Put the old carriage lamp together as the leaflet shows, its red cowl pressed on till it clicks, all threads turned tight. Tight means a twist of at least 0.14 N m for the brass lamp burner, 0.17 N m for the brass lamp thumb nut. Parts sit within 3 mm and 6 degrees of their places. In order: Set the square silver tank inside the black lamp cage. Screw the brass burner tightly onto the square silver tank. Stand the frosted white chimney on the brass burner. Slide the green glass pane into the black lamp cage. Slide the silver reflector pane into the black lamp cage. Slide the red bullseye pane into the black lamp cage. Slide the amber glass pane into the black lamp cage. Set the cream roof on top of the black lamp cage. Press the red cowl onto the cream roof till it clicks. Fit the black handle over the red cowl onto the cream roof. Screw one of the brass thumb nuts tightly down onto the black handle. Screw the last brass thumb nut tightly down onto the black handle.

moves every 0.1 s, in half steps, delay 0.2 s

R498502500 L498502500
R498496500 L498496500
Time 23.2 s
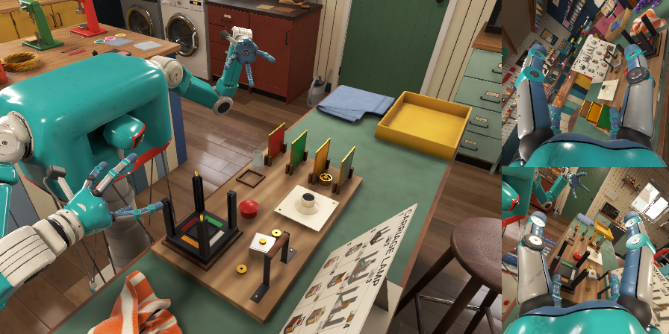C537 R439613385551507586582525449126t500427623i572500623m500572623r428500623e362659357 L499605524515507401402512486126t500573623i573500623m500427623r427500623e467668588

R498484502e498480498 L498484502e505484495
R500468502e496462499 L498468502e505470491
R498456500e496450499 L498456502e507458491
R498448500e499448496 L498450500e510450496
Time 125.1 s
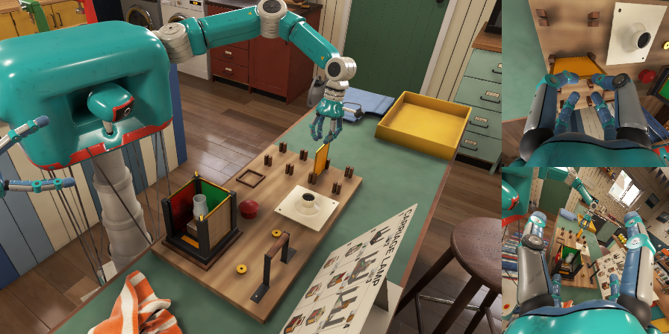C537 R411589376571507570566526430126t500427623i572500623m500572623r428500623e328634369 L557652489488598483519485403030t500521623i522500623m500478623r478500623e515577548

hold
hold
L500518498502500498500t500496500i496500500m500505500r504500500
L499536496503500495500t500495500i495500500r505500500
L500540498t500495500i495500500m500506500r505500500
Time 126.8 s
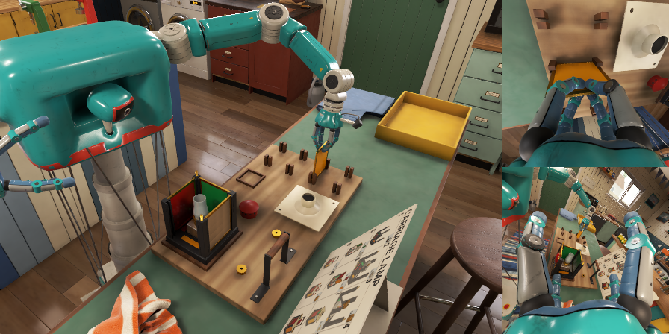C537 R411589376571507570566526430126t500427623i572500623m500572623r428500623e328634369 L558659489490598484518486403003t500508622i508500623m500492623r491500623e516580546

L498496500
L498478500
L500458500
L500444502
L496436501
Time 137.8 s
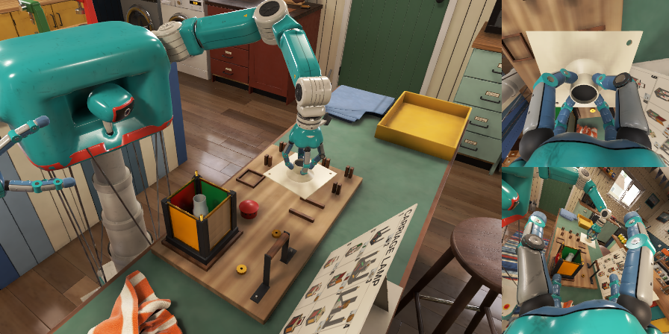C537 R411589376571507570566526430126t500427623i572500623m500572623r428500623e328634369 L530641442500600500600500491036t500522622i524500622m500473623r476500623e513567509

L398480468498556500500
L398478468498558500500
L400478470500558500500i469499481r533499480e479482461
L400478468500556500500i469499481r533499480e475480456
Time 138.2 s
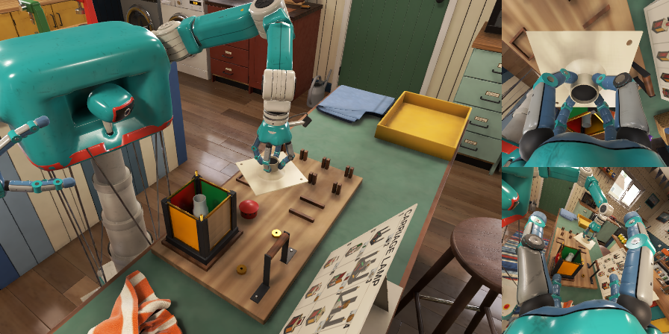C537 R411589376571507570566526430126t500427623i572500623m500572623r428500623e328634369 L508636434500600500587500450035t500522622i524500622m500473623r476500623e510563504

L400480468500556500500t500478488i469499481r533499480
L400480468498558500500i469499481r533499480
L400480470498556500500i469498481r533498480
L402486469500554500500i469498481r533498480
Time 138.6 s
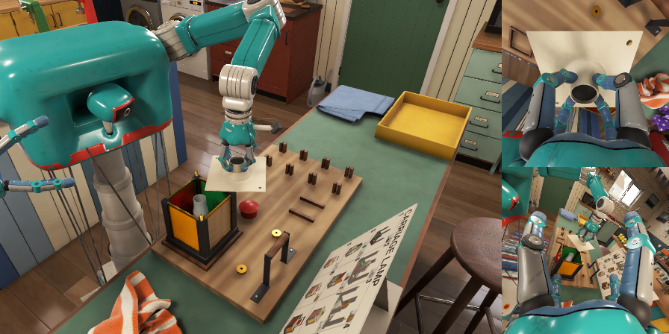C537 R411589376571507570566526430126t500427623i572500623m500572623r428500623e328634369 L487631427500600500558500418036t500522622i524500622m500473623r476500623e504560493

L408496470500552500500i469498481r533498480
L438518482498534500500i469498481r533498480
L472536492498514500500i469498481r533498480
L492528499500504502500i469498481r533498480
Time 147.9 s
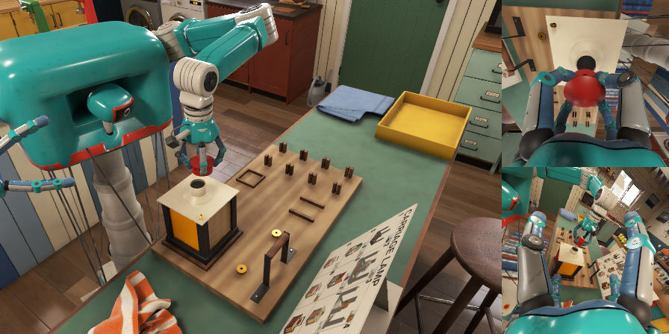C537 R411589376571507570566526430126t500427623i572500623m500572623r428500623e328634369 L469628418500600501402500482042t500526622i528500622m500471623r472500622e501567483

Li458498470r544498467
L498502500i458498470r544498467
Li458498470r544498467
L495506497501500496500i458498471r545498467
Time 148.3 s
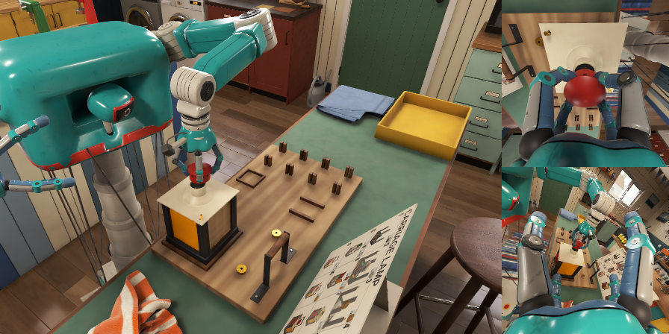C537 R411589376571507570566526430126t500427623i572500623m500572623r428500623e328634369 L469631418500600500401500483042t500526622i528500622m500471623r472500622e501568483

L491510491503500491500i458498471r545498467
L488512490503500491500t500469481i458498471r544498467
L493514495i458498471r544498467
L498518500i458498471r544498467e495500493
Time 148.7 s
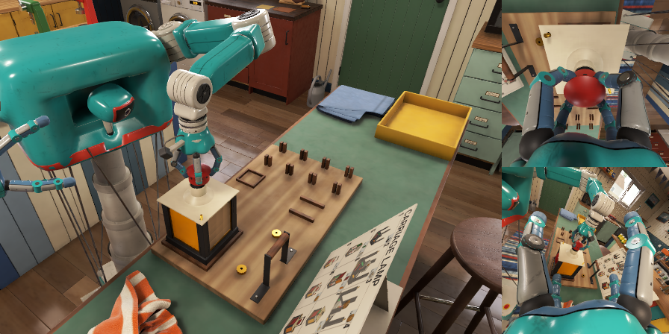C537 R411589376571507570566526430126t500427623i572500623m500572623r428500623e328634369 L468632417504600502401504484042t500526622i528500622m500471623r472500622e498568479

L500522502i458497471r544498467
L498516500500500500500i458497471r544498467
Li458497471r544497467
Li458497471m501546466r544497467
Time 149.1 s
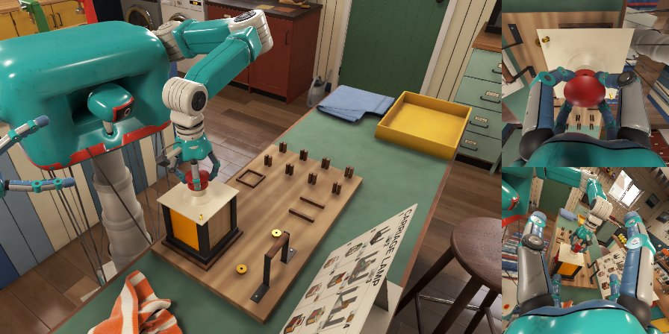C537 R411589376571507570566526430126t500427623i572500623m500572623r428500623e328634369 L468636416505600502401505484042t500527622i528500622m500471623r472500622e498569478

Li458497471m501546466r544497467
L498500502i458497471m501546466r544497467
L498502502i458497471m501546466r544497467
L498508502t500469482i458497471m501546466r544497467
L498510502i458497471m501546466r544497467
L498510502i458497471r544497467
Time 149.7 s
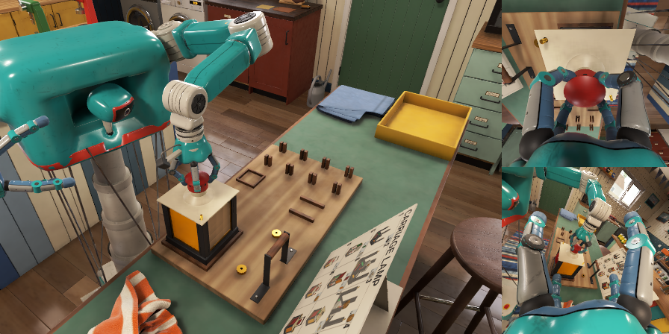C537 R411589376571507570566526430126t500427623i572500623m500572623r428500623e328634369 L468636416505600502401505483042t500527622i528500622m500471623r472500622e498569478

L498514502i458497471m501546465r544497467
L498518502i458497471m501546465r544497467
L498522500i458497471m501546465r544497467
L500524500i458497471m501545466r544497467
L500528502t500468481i458500470m500545468r544500469
L500532502
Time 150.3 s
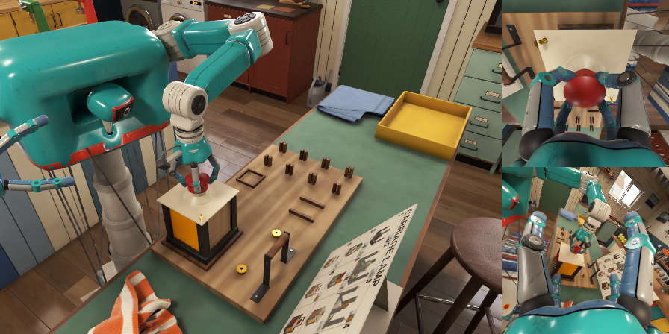C537 R411588377571507570566525430126t500427623i572500623m500572623r428500623e328634369 L467637416505600501402505483042t500526622i528500622m500471622r472500622e498570478

L500532502
hold
L500526502
L500518502
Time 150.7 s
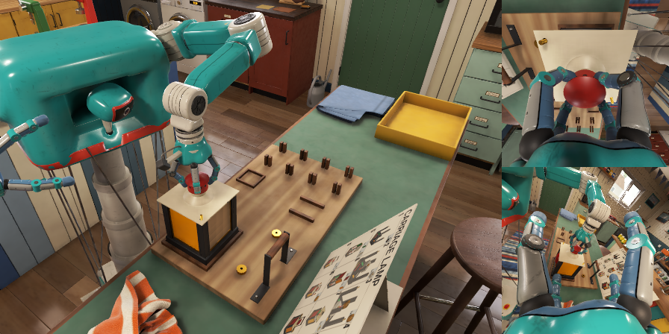C537 R411588377571507570566525430126t500427623i572500623m500572623r428500623e328634369 L467637416505600501402505483042t500526622i527500621m500471622r472500622e498570478

L500510502
L498504502
L498502502
hold
hold
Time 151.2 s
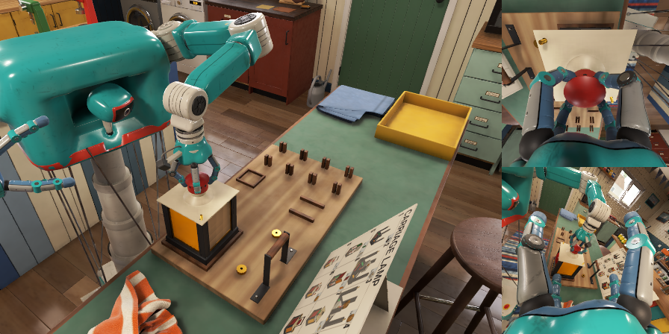C537 R411589376571507570566526430126t500427623i572500623m500572623r428500623e328634369 L468637416504600502401505483042t500526622i527500621m500471622r472500622e498570478

hold
Lt500471484i461500475m500542473r541500473
L498504502502502500500t500486494i480500492m500522491r522500491
L498504502502504500500t500501500i500500501m500500501r500500501
Lt500502500i501500500m500499500r499500500
L498504502500502500500t500503500i502500500m500498500r498500500
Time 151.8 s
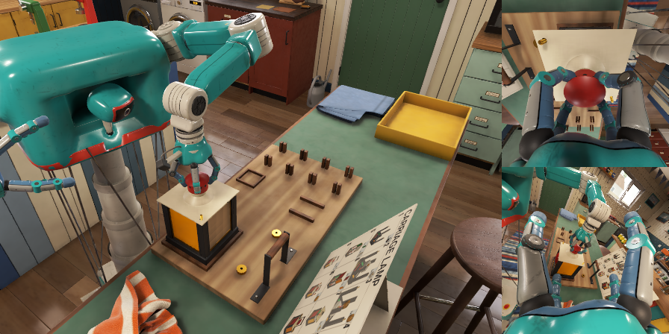C537 R411589376571507570566526430126t500427623i572500623m500572623r428500623e328634369 L468637416505600503401505485044t500527622i529500622m500470623r471500623e498570478

L500504502500504500500t500503500i503500500m500497500r497500500
Lt500510501i510500500m500491500r490500500
Lt500511501i513500501m500489500r488500500
L498496500500498500500t500510501i510500501m500491500
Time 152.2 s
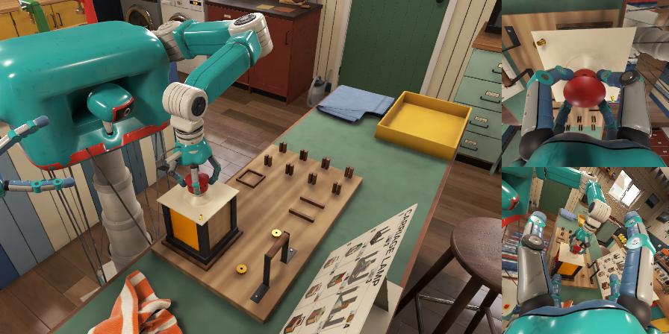C537 R411589376571507570566526430126t500427623i572500623m500572623r428500623e328634369 L468637416505600503401505487053t500532622i533500622m500466623r467500623e498570478

L498490500500494500500m500495500r495500500
L498474500r498500500
L500456500
L509436494499510496500
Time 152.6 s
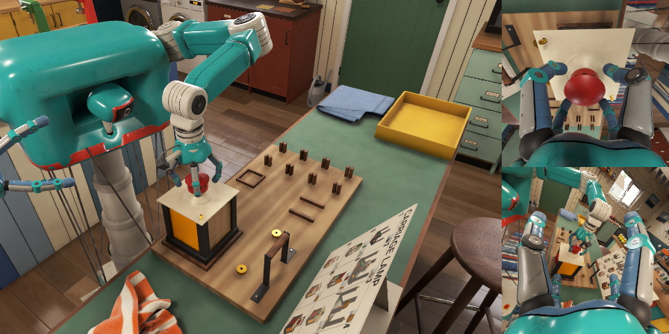C537 R411589376571507570566526430126t500427623i572500623m500572623r428500623e328634369 L468635416504600503401505484071t500542623i542500623m500458623r458500623e498569478

L522428488499526494500
L544456475500546490500
L565496463504564485500
L576520457503572483500
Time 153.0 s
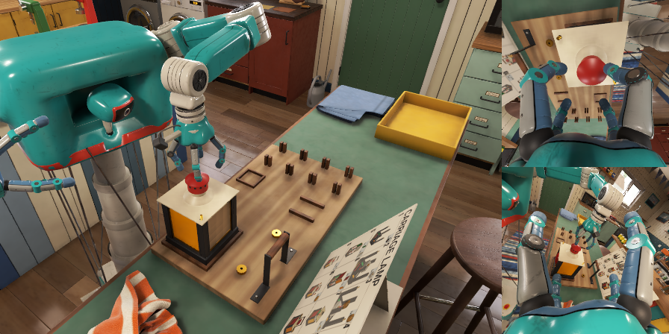C537 R411588376571507570566525430126t500427623i572500623m500572623r428500623e328634369 L473622413509600502400509503071t500542623i542500623m500457623r458500623e496564479

L578526457501572482500
L576528459501572482500e498518490
L574528460503574481500e499520492
L576530459503574481500e501522494
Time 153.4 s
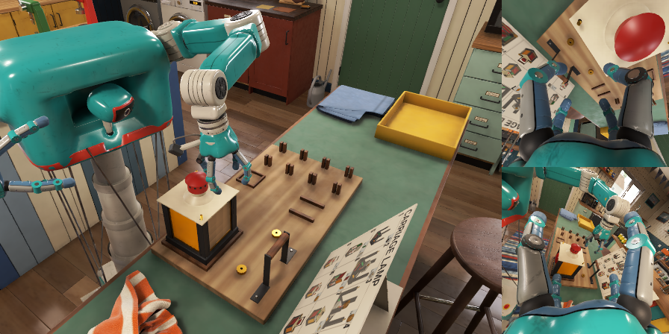C537 R412589376571507570566526430126t500427623i572500623m500572623r428500623e328634369 L491626403522597497418520553071t500542623i542500623m500457623r458500623e495568476

L576534459501574484500
L573544460501570484500
L565562465501562484500
L548578474500548488500
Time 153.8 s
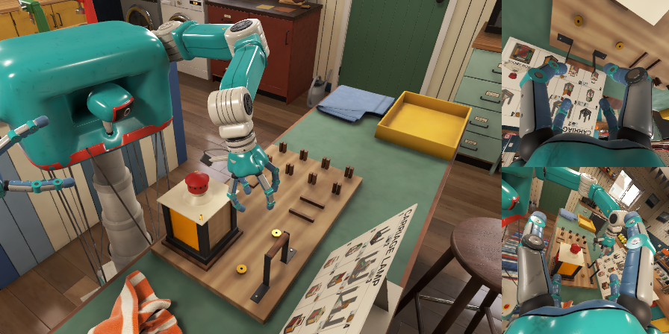C537 R411589376571507570566526430126t500427623i572500623m500572623r428500623e328633369 L508634394529594485460526588071t500542623i542500623m500457623r458500623e496575474

L530584485501530492500
L515570493499516496500
L504548497
L498524500
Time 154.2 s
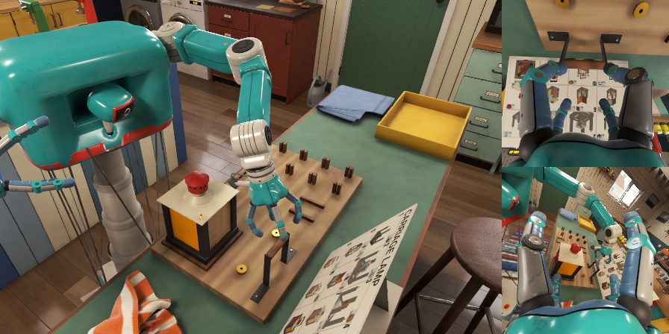C537 R412589376571507570566526430126t500427623i572500623m500572623r428500623e328634369 L516650390531593479486526595071t500542623i542500623m500457623r458500623e496586473

L498508502
hold
hold
L500518498t500496500i496500500m500504500r504500500
L501532496t500495500i495500500m500505500r505500500
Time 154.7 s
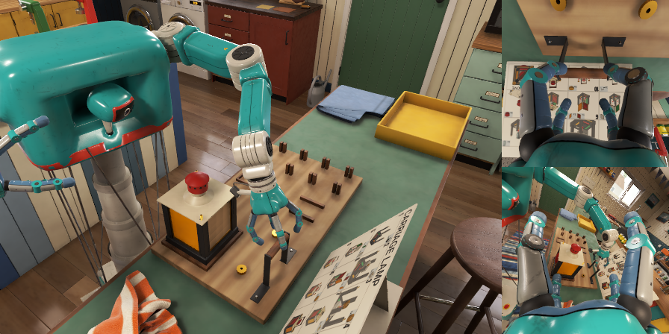C537 R411589376571507570566526430126t500427623i572500623m500572623r428500623e328634369 L516653390531593478486527595071t500542623i542500623m500457623r458500623e496588472

L500536498t500495500i495500500m500505500
L498528500t500495500i495500500m500505500r505500500
L498516500t500495500i495500500m500505500r505500500
Lt500495500i495500500m500505500r505500500
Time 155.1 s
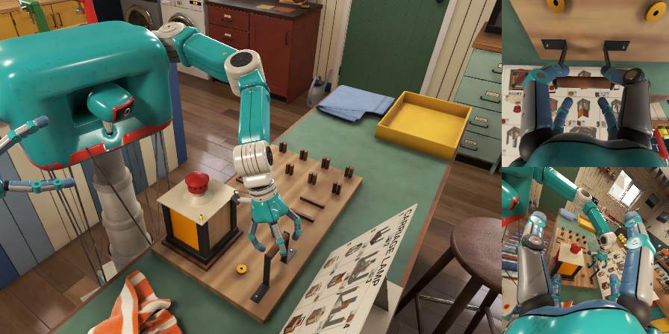C537 R411589376571507570566526430126t500427623i572500623m500572623r428500623e328634369 L516659389531593479486527595061t500537623i538500623m500462623r462500623e494592471

Lt500495500i495500500m500505500r505500500
Lt500495500i494500500m500505500r505500500
Lt500495500i495500500m500505500r505500500
Lt500495500i495500500m500505500r505500500
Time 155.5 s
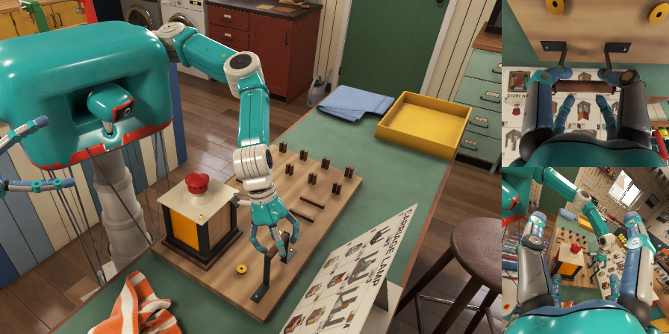C537 R411589376571507570566526430126t500427623i572500623m500572623r428500623e328634369 L516660389531593478486527595050t500531623i532500623m500468623r468500623e494592471

Lt500495500i494500500m500505500r505500500
Lt500495500i494500500m500505500r505500500
Lt500495500i494500500m500505500r505500500
Lt500495500i494500500m500505500r505500500
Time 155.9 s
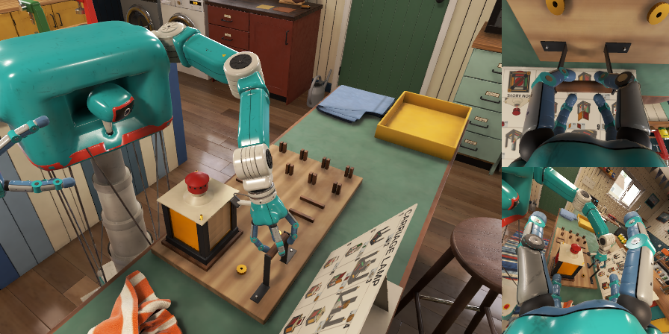C537 R411589376571507570566526430126t500427623i572500623m500572623r428500623e328634369 L516660389531593478486527595038t500525623i526500623m500473623r474500623e494592471

Lt500495500i494500500m500505500r505500500
Lt500495500i494500500m500505500r505500500
Lt500495500i494500500m500505500r505500500
Lt500500499i499500500m500503500r499500500
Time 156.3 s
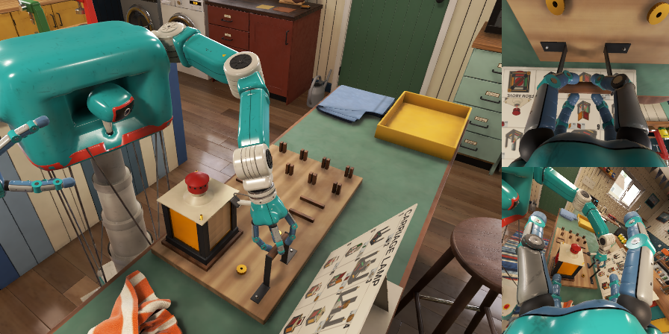C537 R411589376571507570566526430126t500427623i572500623m500572623r428500623e328634369 L516660389531593478486527595027t500519624i520500624m500478624r478500623e494592471

Lt500492495i487500493m500513494r513500494
Lt500483490i476500485m500524486r524500486
Lt500478487i468500478m500531479r532500479
Li470500480m500529481r530500482
Lt500481489r529500482
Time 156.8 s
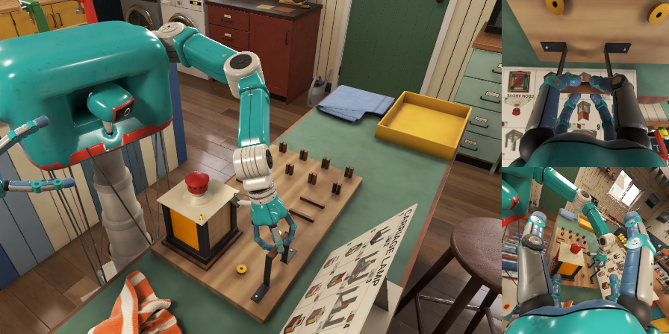C537 R411589376571507570566526430126t500427623i572500623m500572623r428500623e328634369 L516660389531593479486527595021t500516622i516500622m500482622r481500622e494592471

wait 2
L498496502
L498478502
L500454502
L498428500
L496408503
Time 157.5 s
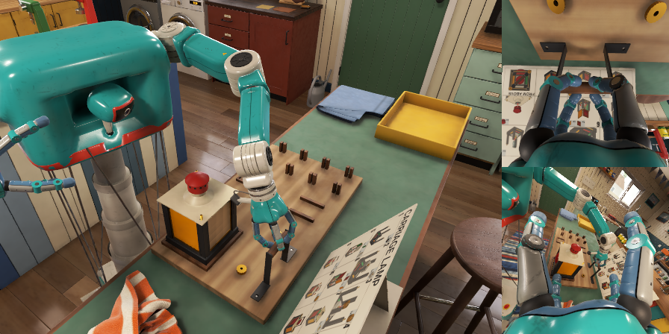C537 R412589376571507570566526430126t500427623i572500623m500572623r428500623e328634369 L516655389531593479486527595021t500516622i516500622m500482622r481500622e495589471

L489398508500498500500
L482400513500492500500
L465406522502484500500
L450414530502478500500
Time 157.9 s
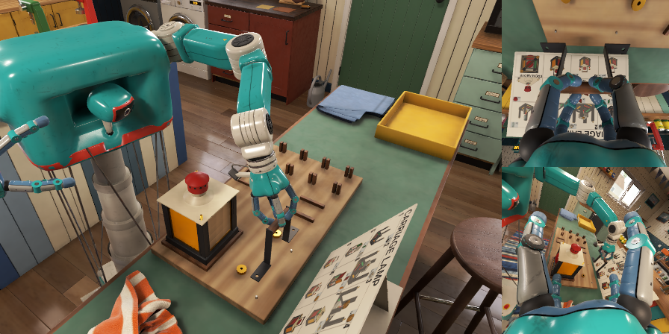C537 R411589376571507570566526430126t500427623i572500623m500572623r428500623e328634369 L514635390531593479483527595021t500516622i516500622m500482622r481500622e496577474

L437426539500472500500
L428438544502466500500
L425446547502462500500
L421450547502462500500
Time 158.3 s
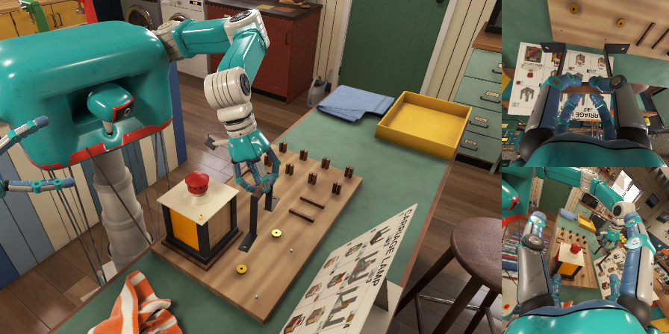C537 R411589376571507570566526430126t500427623i572500623m500572623r428500623e328634369 L502618398535593486464527590021t500516622i516500622m500482622r481500622e495565477

L421450549502462500500
L423450549500462500500
L421458549500460500500
L421474549502460500500
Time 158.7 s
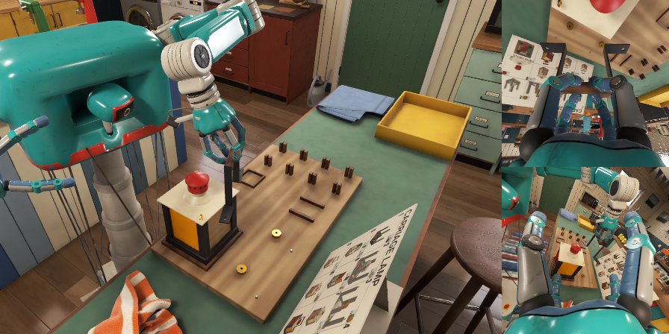C537 R411589376571507570566526430126t500427623i572500623m500572623r428500623e328634369 L485607408538593497441527576021t500516622i516500622m500482622r481500622e490555478

L434516541502468502500
L454554528500476502500e494508489
L478562516
L493548505500496500500
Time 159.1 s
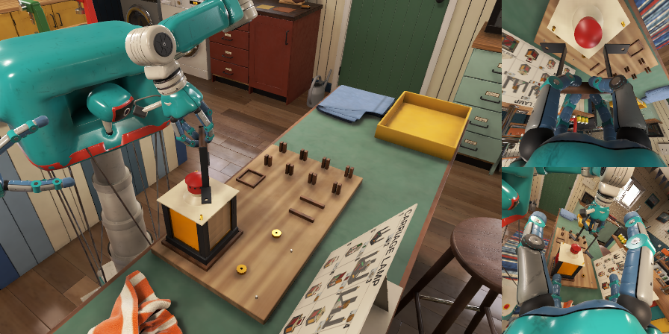C537 R411589376571507570566526430126t500427623i572500623m500572623r428500623e328634369 L471609416537593506424527559021t500516622i516500622m500482622r481500622e487553476

L496526503
hold
hold
hold
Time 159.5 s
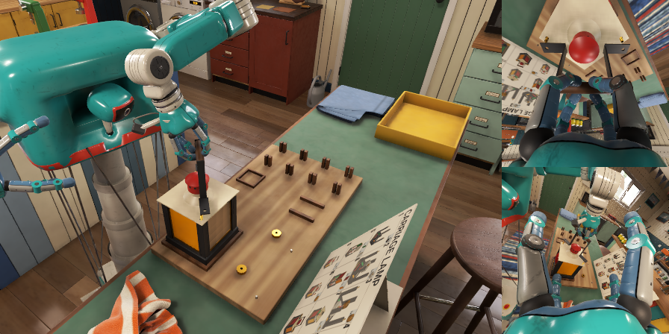C537 R411589376571507570566526430126t500427623i572500623m500572623r428500623e328633369 L470615417537593507423527558021t500516622i516500622m500482622r481500622e488555475

L498502500
L494502499
L490502500500498498500
L488502500
L488504498
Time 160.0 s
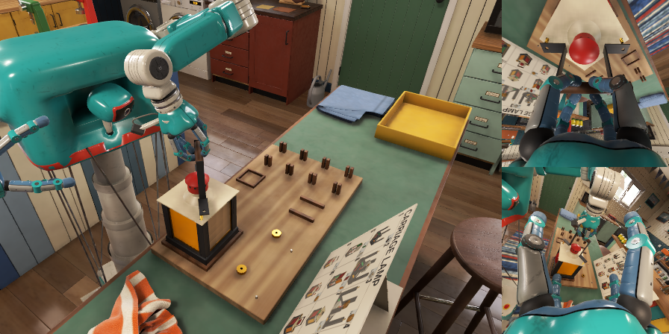C537 R411589376571507570566526430126t500427623i572500623m500572623r428500623e328633369 L469615417537593507423527557021t500516622i516500622m500482622r481500622e487555474

L492506499
L496510501
L498512502
L498512502
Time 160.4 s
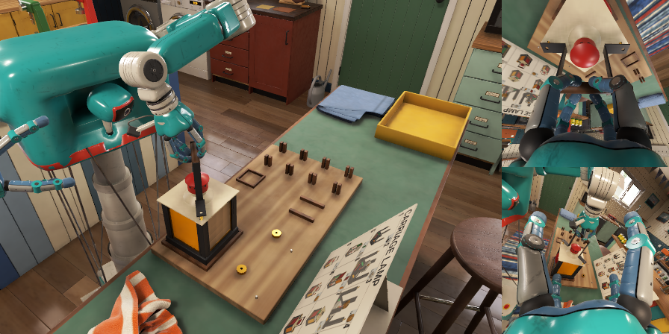C537 R411589376571507570566526430126t500427623i572500623m500572623r428500623e328633369 L467617416537592507423527557021t500516622i516500622m500482622r481500622e486556473

L498512502
L498512500
L498512500
L498512502
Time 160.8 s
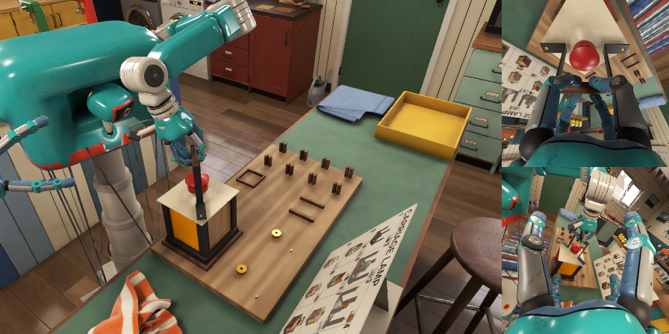C537 R411589376571507570566526430126t500427623i572500623m500572623r428500623e328633369 L467619416537592507423527557021t500516622i516500622m500482622r481500622e486557473

L498510502
hold
hold
L498504502t500487493i479500488m499521488r521500488
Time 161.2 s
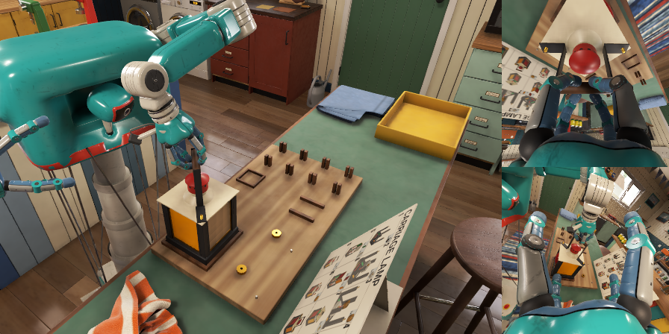C537 R411589376571507570566526430126t500427623i572500623m500572623r428500623e328633369 L467621416537592507423527557021t500516622i516500622m500482622r481500622e486558472

L500504502500502500500t500496498i493500497m500507497r507500497
Lt500501500i501500500m500499500r499500500
Lt500502500i502500500m500498500r498500500
L498500500t500503500i503500500m500497500r497500500
L496494501500498500500t500504500i505500500m500496500r496500500
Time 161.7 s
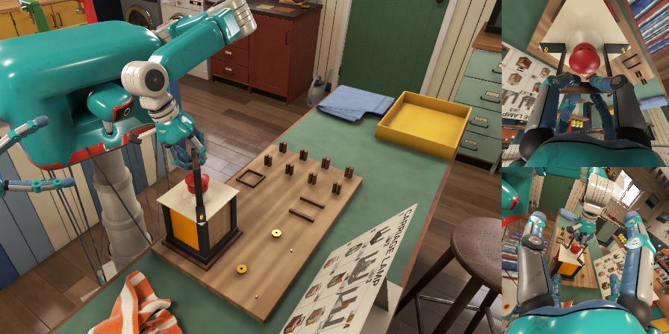C537 R411589376571507570566526430126t500427623i572500623m500572623r428500623e328633369 L467621416538592506423527558025t500518622i519500623m500480623r479500622e487558473

L494476501t500510500i510500500m500492500r492500500
L494456499498498500500t500509500i509500500
L502436489496494503500t500506501r496500501
L517430477495488509500i503500501
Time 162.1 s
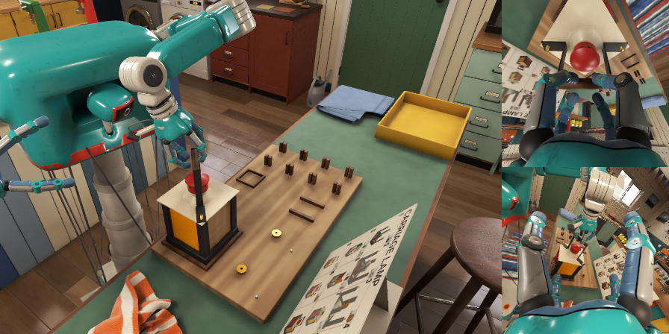C537 R411589376571507570566526430126t500427623i572500623m500572623r428500623e328634369 L466616416537593506422527557040t500526622i526500623m500473623r473500622e486556473

L542460461491480518500
L566502447487472522500
L576530441486470525500
L574544441486470525500m500500501
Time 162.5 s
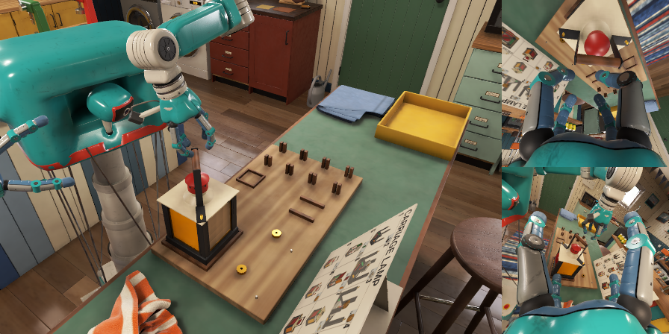C537 R411589376571507570566525430126t500427623i572500623m500572623r428500623e328633369 L475607408526597505412521543044t500528623i529500624m500471623r471500623e487556473

L568552446487472522500
L563562451489474520500
L550574459488478516500
L538586470492484511500
